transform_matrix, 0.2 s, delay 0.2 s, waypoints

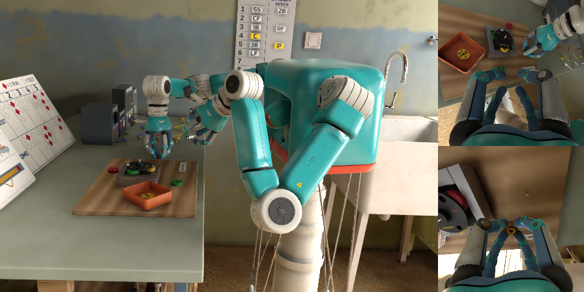R 494 -21 66, -4 8 -100, -88 -47 -1, 18, tips 0 -15 123, 16 0 123, 0 16 123, -16 0 123. L 398 160 184, 49 -55 -68, 40 -55 73, 31, tips 0 24 123, 20 0 122, 0 -20 122, -20 0 122. Base. Camera 456 1114 431, -13 -95 -28, -99 12 5
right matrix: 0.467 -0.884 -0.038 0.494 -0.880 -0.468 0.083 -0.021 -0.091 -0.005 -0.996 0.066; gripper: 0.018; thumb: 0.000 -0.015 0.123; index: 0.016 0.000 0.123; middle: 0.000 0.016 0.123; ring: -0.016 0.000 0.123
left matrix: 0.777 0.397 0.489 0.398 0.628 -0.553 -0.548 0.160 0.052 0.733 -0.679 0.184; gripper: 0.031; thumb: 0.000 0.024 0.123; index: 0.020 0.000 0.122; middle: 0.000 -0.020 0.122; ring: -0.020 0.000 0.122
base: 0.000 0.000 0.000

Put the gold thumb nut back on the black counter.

right matrix: 0.327 -0.936 -0.128 0.494 -0.871 -0.351 0.344 -0.021 -0.367 -0.001 -0.930 0.091; gripper: 0.003; thumb: 0.000 -0.004 0.117; index: 0.000 0.000 0.114; middle: 0.000 -0.001 0.114; ring: 0.001 0.000 0.114
left matrix: 0.786 0.499 0.365 0.416 0.590 -0.426 -0.686 0.143 -0.187 0.754 -0.629 0.189; gripper: 0.034; index: 0.024 0.000 0.124; middle: 0.000 -0.024 0.124; ring: -0.024 0.000 0.124
base: 0.000 0.000 0.001
